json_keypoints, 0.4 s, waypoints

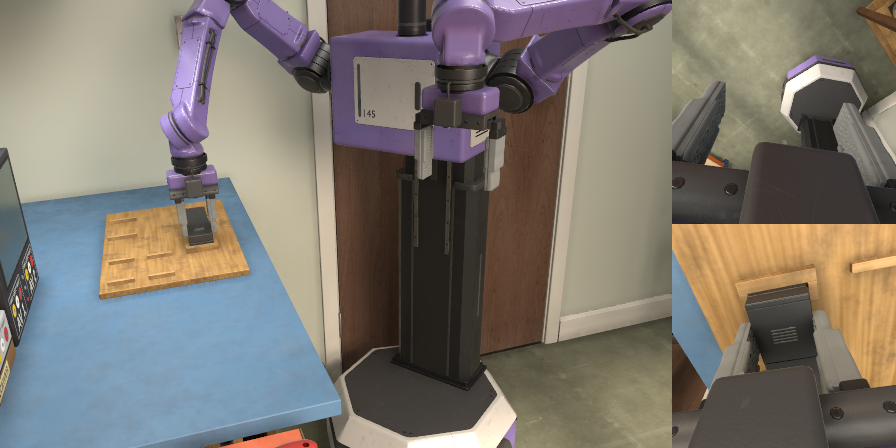R 493 -242 49, 0 1 -100, 80 -60 -1, 47. L 488 327 250, 0 0 -100, 0 -100 0, 94. Camera 1267 698 526, -74 -56 -38, -59 81 -4
{"right": {"points": [492.6, -243.9, 169.0, 466.0, -222.0, 49.3, 519.5, -262.6, 48.8]}, "left": {"points": [488.2, 326.6, 370.3, 488.2, 269.6, 250.3, 488.2, 383.6, 250.3]}}

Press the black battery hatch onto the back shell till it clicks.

{"right": {"points": [492.7, -243.9, 166.6, 469.6, -224.9, 46.8, 515.8, -260.0, 46.5]}, "left": {"points": [488.2, 326.5, 369.9, 488.2, 269.6, 249.9, 488.1, 383.6, 249.9]}}
